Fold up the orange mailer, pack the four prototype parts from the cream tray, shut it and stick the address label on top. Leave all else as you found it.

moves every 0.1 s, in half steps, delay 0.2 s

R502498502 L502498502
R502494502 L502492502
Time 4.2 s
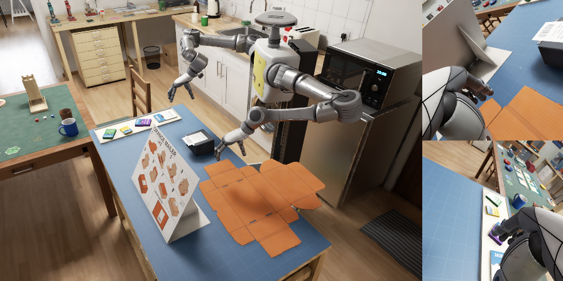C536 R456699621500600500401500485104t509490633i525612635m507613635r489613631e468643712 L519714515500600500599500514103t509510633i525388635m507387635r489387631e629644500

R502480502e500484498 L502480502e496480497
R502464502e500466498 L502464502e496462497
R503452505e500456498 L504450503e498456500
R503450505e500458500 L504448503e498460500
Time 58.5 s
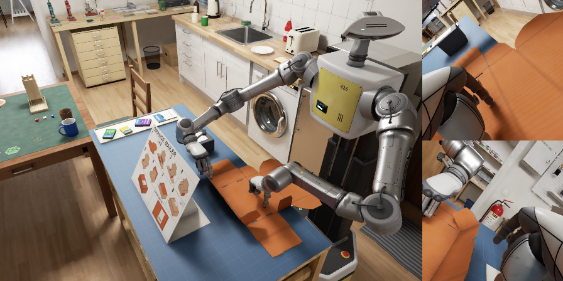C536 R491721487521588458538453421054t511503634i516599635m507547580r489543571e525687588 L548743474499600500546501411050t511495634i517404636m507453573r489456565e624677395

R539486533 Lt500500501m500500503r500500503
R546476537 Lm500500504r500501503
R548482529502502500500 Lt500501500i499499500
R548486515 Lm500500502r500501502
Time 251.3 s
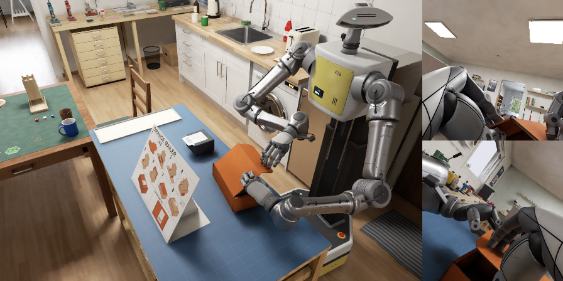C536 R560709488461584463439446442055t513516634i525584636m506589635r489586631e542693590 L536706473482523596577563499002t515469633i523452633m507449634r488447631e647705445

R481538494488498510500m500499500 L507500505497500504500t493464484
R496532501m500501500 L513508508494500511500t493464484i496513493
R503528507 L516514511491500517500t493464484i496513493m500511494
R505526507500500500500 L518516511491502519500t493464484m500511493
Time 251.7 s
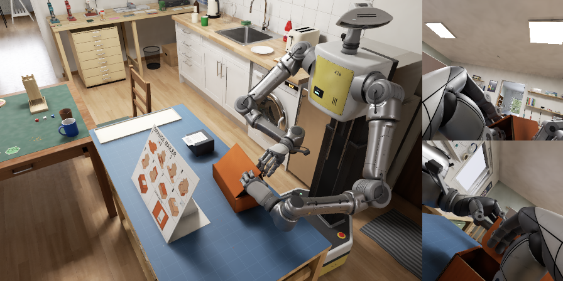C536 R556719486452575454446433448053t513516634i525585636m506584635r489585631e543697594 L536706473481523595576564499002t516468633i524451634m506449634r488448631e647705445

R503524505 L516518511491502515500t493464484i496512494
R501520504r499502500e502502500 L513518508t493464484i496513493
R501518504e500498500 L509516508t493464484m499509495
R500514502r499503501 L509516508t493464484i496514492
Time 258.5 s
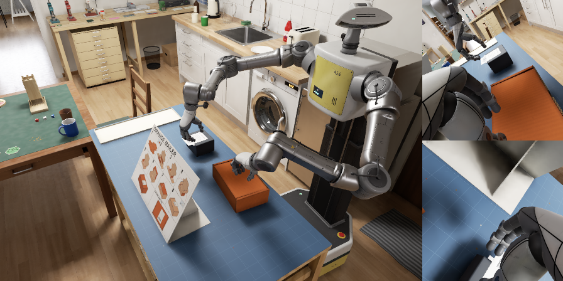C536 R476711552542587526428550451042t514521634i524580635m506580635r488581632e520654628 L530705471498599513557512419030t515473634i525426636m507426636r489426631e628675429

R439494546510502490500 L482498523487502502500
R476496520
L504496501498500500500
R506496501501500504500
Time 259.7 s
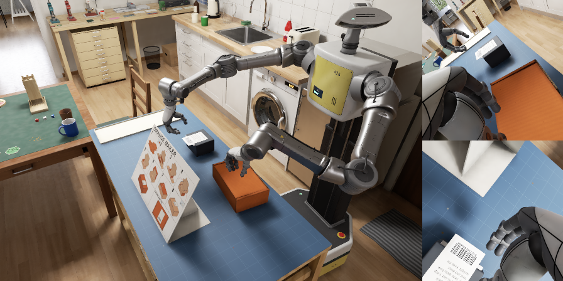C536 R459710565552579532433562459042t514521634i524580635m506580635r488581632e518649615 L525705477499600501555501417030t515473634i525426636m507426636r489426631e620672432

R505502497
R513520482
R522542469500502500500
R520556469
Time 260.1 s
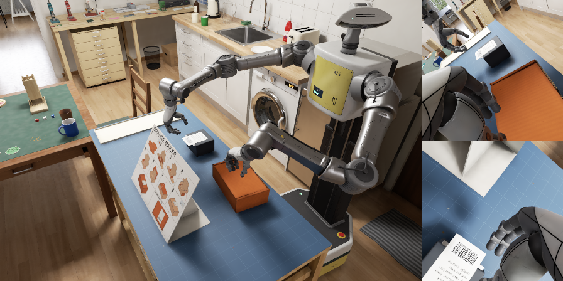C536 R459710564552579532433561459042t514521634i524580635m506580635r488581632e518649615 L525705477499600501555501417030t515473634i525426636m507426636r489426631e620672432

R516556479t500502500i500499500m500499500r500498500
R519548493t500503500
R523534508t501509499i500496500m500498500
R529518519t500501500i500501500m500500501
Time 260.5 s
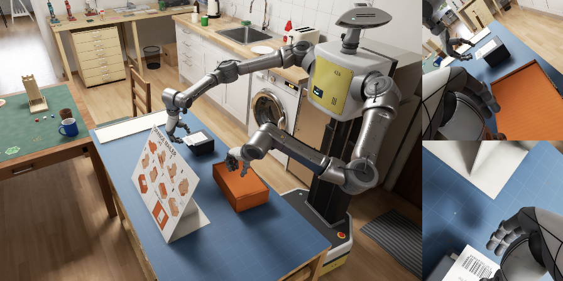C536 R462721558553578532433562460042t514522634i524580635m506580635r488581632e519655611 L525705477499600501555501417030t515473634i525426636m507426636r489426631e620672432

R529502519t500505499i500498500m500498500r500496500
R518494511t500499500i501500500r500498500 L502498500
R506490501t500503500i500495500m500495499r500496500
R498490498m500495500r500495500
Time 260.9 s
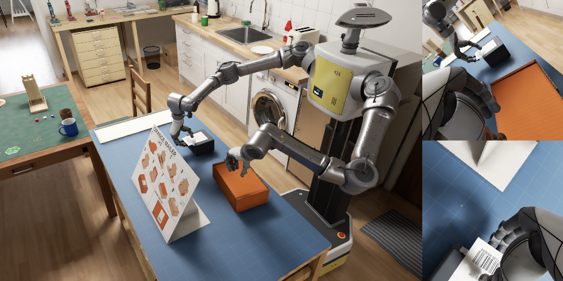C536 R468726561552579532432561460036t515527634i524578635m506579636r488578631e520659618 L525705477499600501555501417030t515473634i525426636m507426636r489426631e620672432

R498490498t501504500i500495500m500494500r500493500
R498490498t501506500i500494500m500493500
R496492497t500503500i500496500m500495500r500495500
R496496497t500502500i500496500m500495500r500495500
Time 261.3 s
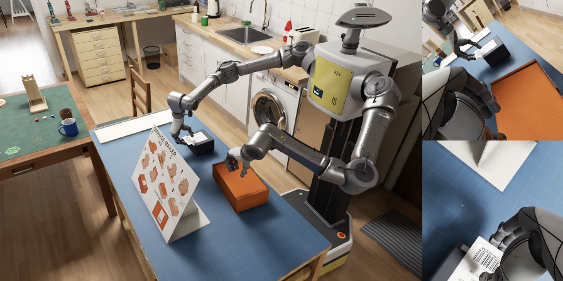C536 R467725560553579532432562460027t515530634i525573635m506572635r488572632e520658618 L525705476499600501555502417030t515473634i525426636m507426636r489426631e620672432

R497500495t500502500i500496500m500495500r500495500
Ri500496500m500495500r500494500
R498500500t500503500i500496500m500495500r500494500
Rt500503500i500496500m500495500r500494500
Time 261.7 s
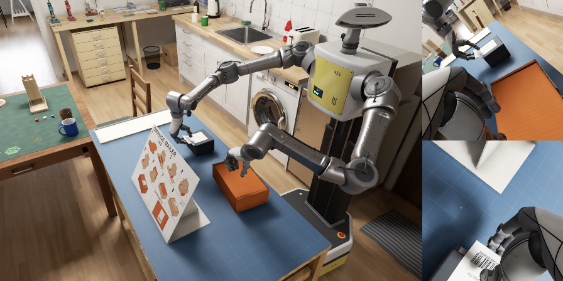C536 R466724560553579532432562460017t516533634i525567635m506565635r488566632e520658616 L525705477499600501555501417030t515473634i525426636m507426636r489426631e620672432

Rt500503500i500496500m500495500r500494500
R504500501t501503500i500495500m500495500r500495500
Rt501503500i500495500m500496500
Rt501504501i500495500m500497500
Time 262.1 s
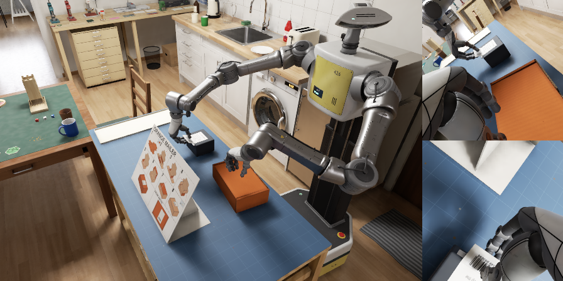C536 R465724559553579532432562460008t516537634i525562635m506559635r488558632e520658615 L525705477499600501555501417030t515473634i525426636m507426636r489426631e620672432

Ri500495500
Rt500501500i500498500
Rt500506497i499497498m500497498r500496500
R504496503t501512495i499495497m500495498
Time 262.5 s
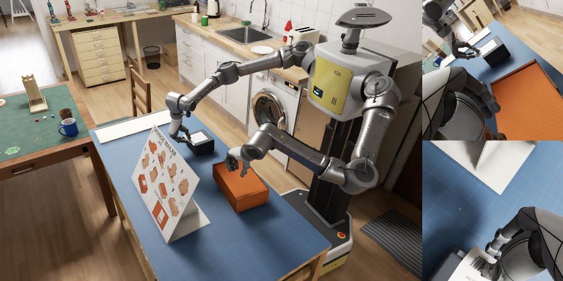C536 R465725559553579532432562460000t517540635i525556636m506556636r488555632e520658615 L525705477499600501555501417030t515473634i525426636m507426636r489426631e620672432

R506496503t502517493i498493496m500495497
R504496503t501515494
Rt501515495m499495498
Rt501514495
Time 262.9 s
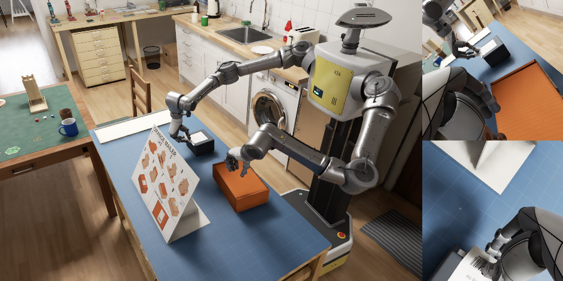C536 R466724559553579532432562460000t517542633i524555634m507555635r488551632e520658615 L525705477499600501555501417030t515473634i525426636m507426636r489426631e620672432

Rt501514495m499494497
R506488503t501513495e497490495
R515470509t500513495
R522454514t500513495i499493498
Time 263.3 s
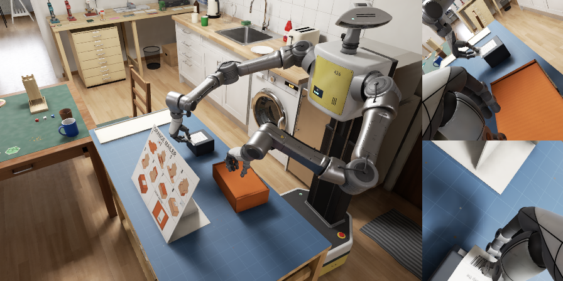C536 R466724559553579532432562460000t517543633i524555634m506555636r488551632e520658615 L525705477499600501555502417030t515473634i525426636m507426636r489426631e620672432

R525446517t500513495
R527438517t500513495
R530426516t500514495
R534420516t500514495
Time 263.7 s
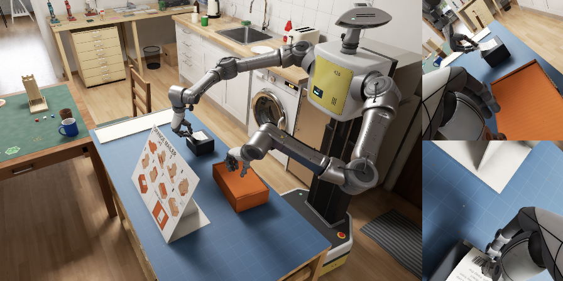C536 R469716562552579532432561460000t517543633i524555635m506554635r488551632e519654623 L525705477499600501555502417030t515473634i525426636m507426636r489426631e620672432

R534418516500498498500t500514495
R538428503498484500500t500514495e497464516
R544444480494464501500t499514495
R548464462493448503500t499514495
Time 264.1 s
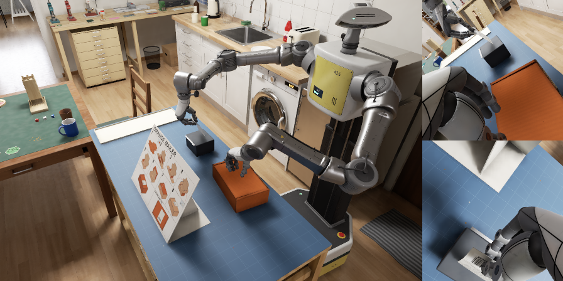C536 R476700565552579532432561459000t517542633i524555635m506554635r488551632e519647632 L525705477499600501555502417030t515473634i525426636m507426636r489426631e620672432

R548484450491440504500t499514495
R546494445489436504500t499514495
R546498445491436504500t499514495
R546498447491436503500t499514495
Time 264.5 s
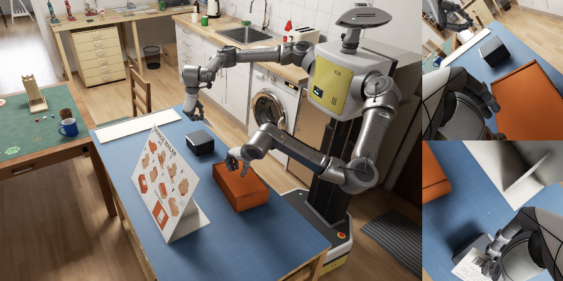C536 R485692559535583543449556434000t517542634i524555635m506554635r488551632e519643633 L525705477499600501555501417030t515473634i525426636m507426636r489426631e620672432

R546498449491436503500t499514495
R546498447491436503500t499514495
R546500449494436501500t498514495
R544500449496436499500t498514495
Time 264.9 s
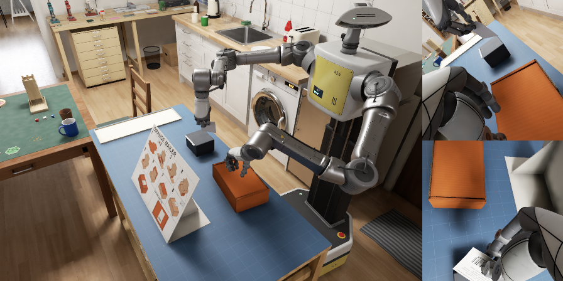C536 R493692547509587549486550414000t517542634i524555635m506554635r488551632e518645627 L525705477499600501555501417030t515473634i525426636m507426636r489426631e620672432

R544498449498436500500t498514495
R545498451500436500500t498514495
R545498451500436500500t498514495
R543498451500436502500t498514495e502494445
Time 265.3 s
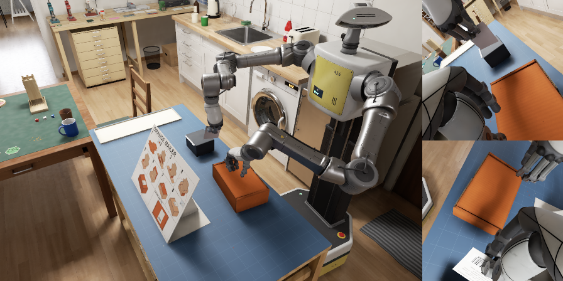C536 R502692535485588545529547417000t517542634i524555635m506554635r488551632e518646617 L525705477499600501555501417030t515473634i525426636m507426636r489426631e620672432

R543500453501436504500t498514495
R543500453503436507500t498514495
R543500455503436509500t497514495
R543500455504436513500t497514495
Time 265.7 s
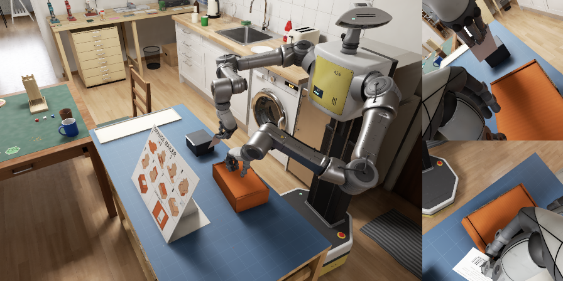C536 R510692523463587532564549441000t517543634i524555635m506554635r488551632e518645606 L525705476499600501555501417030t515473634i525426636m507426636r489426631e620672432

R542500457503438517500t497514495
R542502459504440521500t497513495
R544504461504440525500t497513495
R541508467501446529500t497513495
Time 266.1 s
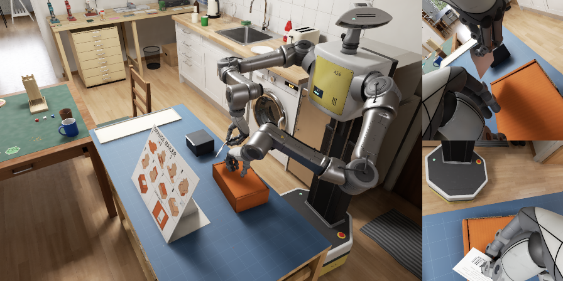C536 R518693512444582512579557479000t517543634i524555635m506554635r488551632e520644594 L525705476499600501555502417030t515473634i525426636m507426636r489426631e620672432

R537512474497454530500t497513495
R534520482494462533500t497513495
R531526487491468539500t496513495
R528536493489474537500t496514495
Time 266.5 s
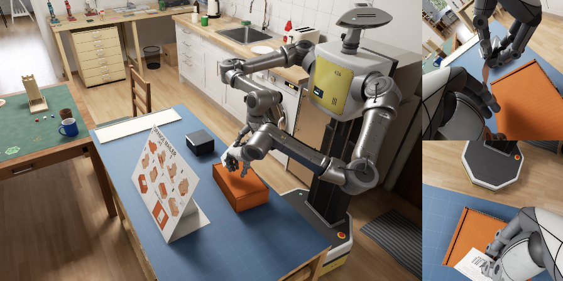C536 R526694503428568486567573511000t517542634i524555635m506554635r488551632e522644586 L525705476499600501555502417030t515473634i525426636m507426636r489426631e620672432

R523550496491482529500t496514495
R514544499494488519500t496514495
R508520501t496514495
Rt496513495
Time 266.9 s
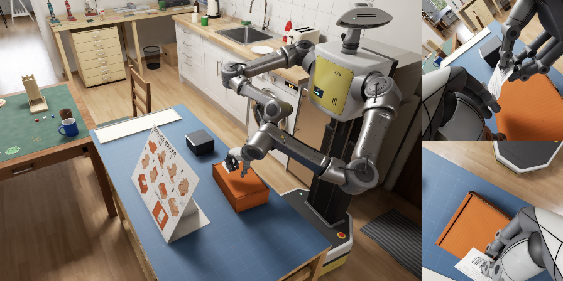C536 R531702499418546467543589517000t517542634i524555635m506554635r488551632e523649584 L525705476499600501555502417030t515473634i525426636m507426636r489426631e620672432

R501500504498500500500t496513495
Rt496513495
R499498504t496514495
R499510504t495513495 L493510517
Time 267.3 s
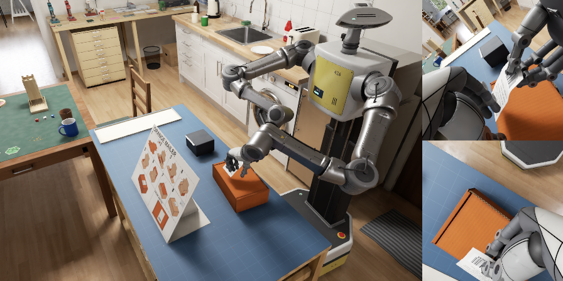C536 R532704499417542464539591517000t517542634i524555635m506554635r488551632e524651583 L525705476499600501555502417030t515473634i525426636m507426636r489426631e620672432

R501532504500500498500t495513495 L476532544
R503542505503498496500t495513495 L464548563
R503536507503498492500t495513495 L461552568
R507530505504500489500t495513495 L470548555
